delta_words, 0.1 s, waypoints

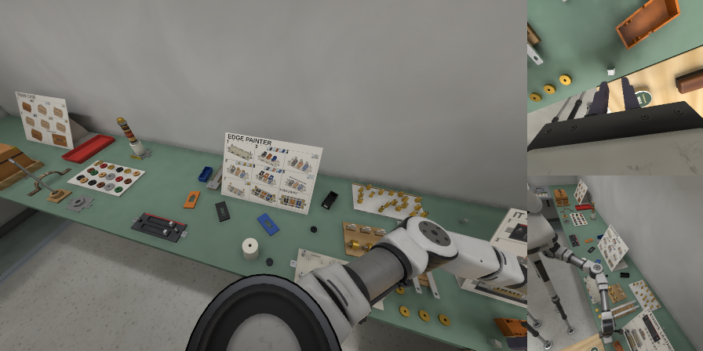R 645 612 -4, 0 100 0, 90 0 -44, 24. Base. Head 0 46. Camera 688, 0 72 70, 100 0 0

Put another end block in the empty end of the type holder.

R left 2 down 40 away 12 cw 10 B500500500 E501500
